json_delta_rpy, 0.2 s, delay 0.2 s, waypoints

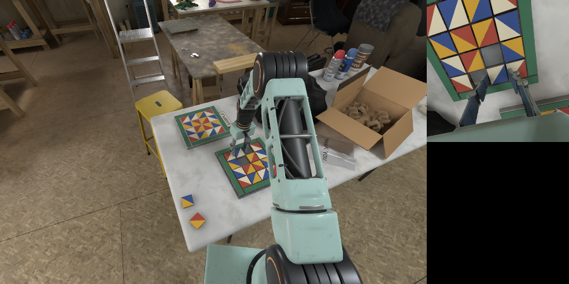R 586 65 43, 0 0 -100, -47 88 0, 53. Base. Camera -3 142 799, 64 6 -77, 9 -100 0

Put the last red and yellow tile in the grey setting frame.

{"arm": {"position": {"x": -10.9, "y": 9.1, "z": 20.0}, "rotation": {"roll": 0.0, "pitch": -0.2, "yaw": 0.7}, "grip": 0.44}, "base": {"forward": 0.1, "left": 0.0, "turn_left": 0.0}}
